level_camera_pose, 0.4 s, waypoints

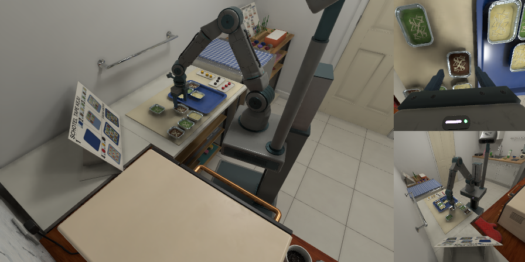R -71 792 1081, 1 100 0, 61 -1 79, 76. Base. Camera 872, 2 69 73, 100 -3 0
R482698520501600500561499579076 B500500500

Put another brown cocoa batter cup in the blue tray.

R482708521501600500561499579076
